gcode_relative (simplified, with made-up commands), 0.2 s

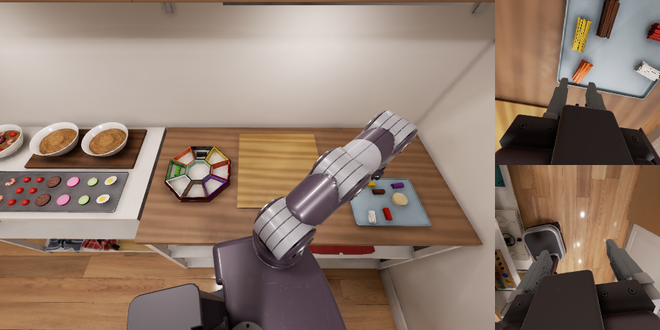R 381 -445 252, 0 0 -100, 0 -100 0, 94. L 515 408 74, 0 1 -100, -18 -98 0, 32. Base. Head 78 56. Camera -42 70 846, 11 55 -83, 98 -21 0

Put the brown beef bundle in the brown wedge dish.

T2 G91 G1 X45.5 Y-21.9 Z-2.3
